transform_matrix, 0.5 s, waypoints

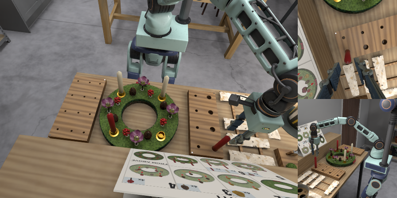R 586 314 172, 0 0 -100, -100 -1 0, 40. Base. Camera 853 7 716, -56 0 -83, -11 99 7
matrix: 0.007 -1.000 -0.002 0.586 -1.000 -0.007 -0.004 0.314 0.004 0.002 -1.000 0.172; gripper: 0.040
base: 0.000 0.000 0.000

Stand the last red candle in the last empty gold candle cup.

matrix: 0.007 -1.000 0.001 0.586 -1.000 -0.007 -0.001 0.312 0.001 -0.001 -1.000 0.118
